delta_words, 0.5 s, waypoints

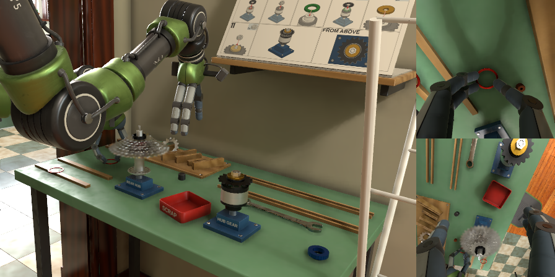R -30 235 936, 0 100 0, -27 0 -96, 126, tips 0 -75 146, 12 74 147, -12 74 147. L -268 412 1163, 0 100 0, 93 1 37, 24, tips 0 22 145, 12 -20 146, -12 -18 147. Base. Camera 435, 1 28 96, 100 -5 0

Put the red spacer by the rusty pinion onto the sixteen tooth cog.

R right 0i500500500m500500500 L right 95 up 146 near 95 tipaway 2 cw 12 tipright 2 close 15t500494498i500503499m500504498 B500500500
